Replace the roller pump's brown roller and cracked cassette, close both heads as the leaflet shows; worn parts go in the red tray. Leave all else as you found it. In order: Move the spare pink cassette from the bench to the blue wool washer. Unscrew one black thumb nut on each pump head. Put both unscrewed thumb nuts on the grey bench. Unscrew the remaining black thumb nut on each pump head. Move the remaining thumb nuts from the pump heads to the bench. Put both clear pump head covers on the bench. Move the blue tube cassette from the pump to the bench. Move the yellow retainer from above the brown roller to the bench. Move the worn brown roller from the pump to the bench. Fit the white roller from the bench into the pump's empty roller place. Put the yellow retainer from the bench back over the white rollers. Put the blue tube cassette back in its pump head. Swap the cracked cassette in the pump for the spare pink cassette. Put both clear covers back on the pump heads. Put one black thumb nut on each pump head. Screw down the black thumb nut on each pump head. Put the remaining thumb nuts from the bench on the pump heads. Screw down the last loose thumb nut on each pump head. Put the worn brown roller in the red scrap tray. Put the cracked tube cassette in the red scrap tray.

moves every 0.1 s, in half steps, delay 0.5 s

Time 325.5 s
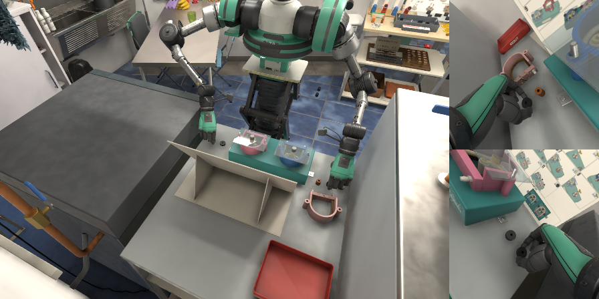C548 R481708456500600501506501400010t515528624i515564626m507543573r490540564l479539558e434627546 L596708393500600499540501591011t515472624i515436625m507456573r490459565l479461559e647660489

R554430469500498500500 L453420528500514500500
R559428468 L449416530502516501500
R559430468500498500500e510486441 L447420533503516499500
R560430466500496500500 L443426536501518498500
R560434466 L437438541500520500500
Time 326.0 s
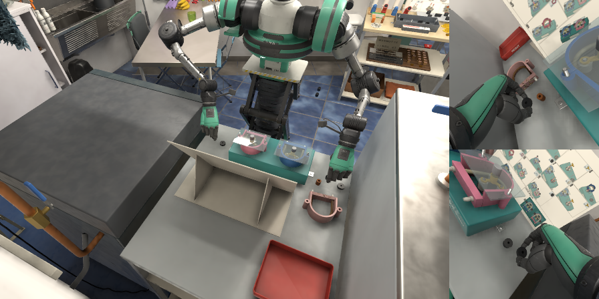C548 R483700455500600500506500400010t515529624i515564626m507543569r490541562l479540556e434626545 L594699395500600499543501590011t515472624i516436626m507456569r490460561l479461556e648659488

R561448465 L427460547502524501500
R557468467500498500500 L418482551502526501500
R538494476 L415494551502528501500
R520512486 L415498551500528500500e461516479
R507514497 L418500551500526500500
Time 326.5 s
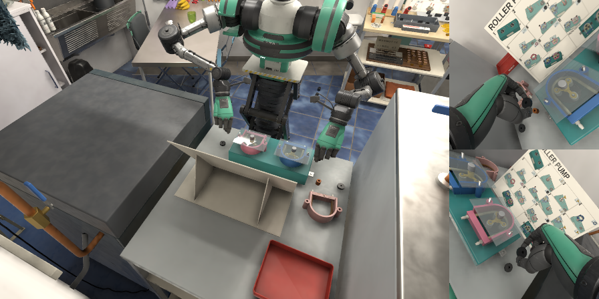C548 R498682446500600500508500400010t515529624i515564626m507543569r490541562l479540556e436623531 L580678403500600499555501583011t515472624i515436625m507456569r490459561l479460556e649656482

L429504543500522500500
L455514529502514501500
L477520514501508503500
L492514505
hold
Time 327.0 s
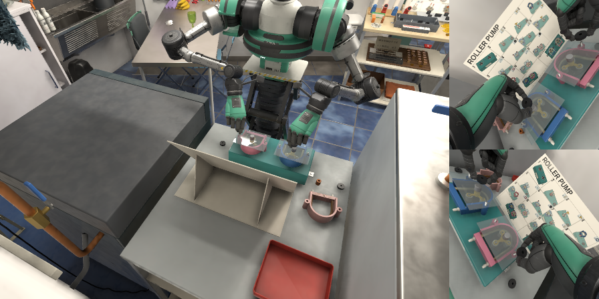C548 R510676439500600500509500400010t515529624i515564626m507543569r490541562l479540556e442624519 L557672417500600499575500566011t515472624i515436625m507456569r490459561l479460556e642657475

hold
hold
R500500500
R501502498 L498502499
R504504498 L498504499500498500500
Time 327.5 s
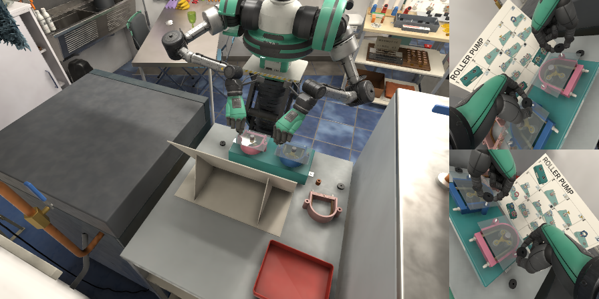C548 R511676439500600500509500400010t515529624i515564626m507543569r490541562l479540556e442624519 L548675422499600499581501559011t515472624i515436625m507456569r490459561l479460556e637660474

R501506498 L498506499
R500508500 L500508500
R500510500 L500510500
R500510500t502504499r500500499l500500499 L500510500
R500508500 L500508500
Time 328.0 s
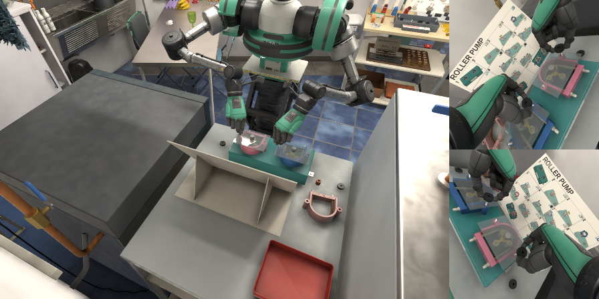C548 R511677439500600500509500400010t515529624i515564626m507543569r490541562l479540556e442625519 L548676422499600499581501559011t515472624i515436625m507456569r490459561l479460556e637660474

R500498500 L500498500
hold
Rt499505500
L500498500
hold
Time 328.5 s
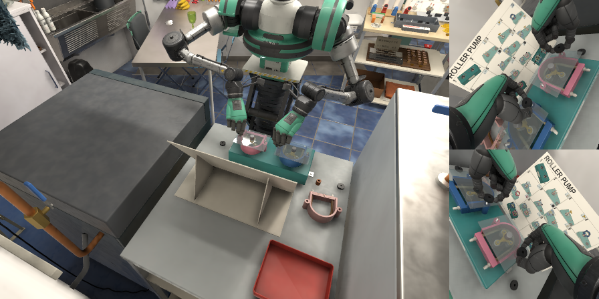C548 R511679439500600500509500400010t516528624i515563626m507543569r490541561l479540555e443626519 L548678422499600499580501560011t515472624i515436625m507456569r490459561l479460556e637660474

hold
R498502499 L500502500
R497504501 L500506500
R499508502 L500510500
R500510500 L500510500
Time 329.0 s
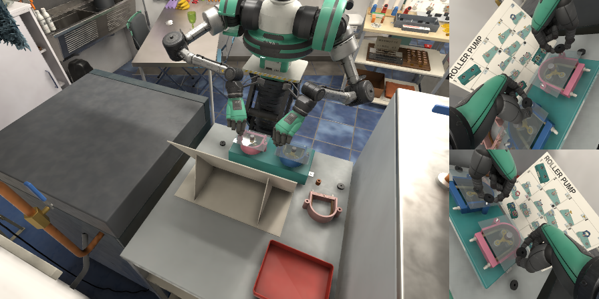C548 R511678439500600500509500400010t515528625i515563626m507543569r490541561l478540555e443626519 L548678422499600499580501560011t515472624i515436625m507456569r490459561l479460556e637660474

R501508498 L500510500t501496499m500500499r500499500
R500508500
R500506500
R498498499 L500500500
hold
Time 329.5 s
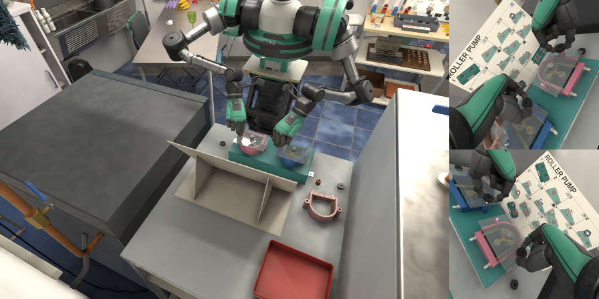C548 R511679439500600500509500400010t515528625i515563626m507543569r490541561l478540555e443626519 L548679422499600499580501560011t515472624i515436625m507456569r490459561l479460556e637660475

hold
R500498500
hold
hold
R500500500
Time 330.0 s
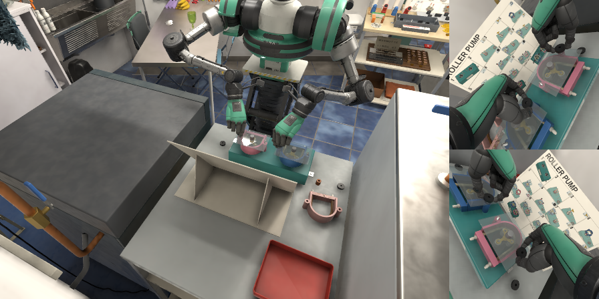C548 R511680439500600500509500400010t515528625i515563626m507543569r490541561l478540555e443626519 L548680422499600499580501560011t515472624i515437625m507456569r490459561l479460556e637661475

R500502500
R500504500
hold
hold
R500500500
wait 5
Rt500504499i500498499 Lt501497500i500502500
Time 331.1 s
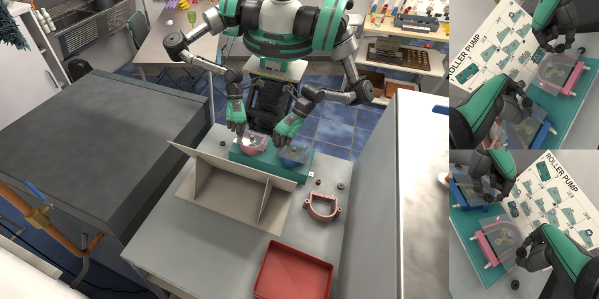C548 R511680439500600500509500400011t515527625i515564626m507543569r490541561l478540555e443627519 L548680422499600499580501560012t515473624i515436626m507456569r490459561l479460556e637661475

Rt500501500i500499500 Lt500499500i500501500
Rt500499500i500501500 Lt500501500i500499500
Rt500498500i500501500 Lt500502500i500499500
Rt500498500i500502500 Lt500502500i500498500
Rt500497500i500503500 Lt500502500i500498500
Rt500497500i500505500m500500501r500500501l500500501 L500498500t500501500i500497500m500500501
Rt500499500i500503500m500500502r500500502l500499502 Lm500500502r500500502l500500502
Rt500501499l501499503
Rm500500502r500500502 Lm499500502
R500498496m499500502r499500502l500500502 L503500502m499500502r500500502l500500501
R502498485m499500502l500500502 L514500511m500500502l500500501
R511498478m500500502r500500502 L519498523m500500502
R530498478m500501502 L506500536m500500502r500501501l500501501
R541498494t501507499r500499501 L484502537t500499500i500506499
